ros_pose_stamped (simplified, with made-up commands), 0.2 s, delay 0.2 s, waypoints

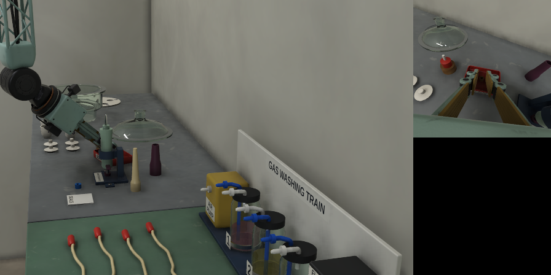R 720 -496 33, 27 -70 -66, -93 -36 0, 25. Camera -846 -320 526, 92 -27 -28, -28 -96 2
pose: {position: {x: 0.7198, y: -0.4958, z: 0.0332}, orientation: {x: 0.752, y: -0.516, z: 0.339, w: 0.232}}
gripper: {position: 0.0250}

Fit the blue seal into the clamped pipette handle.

pose: {position: {x: 0.7130, y: -0.4835, z: 0.0632}, orientation: {x: 0.750, y: -0.516, z: 0.340, w: 0.234}}
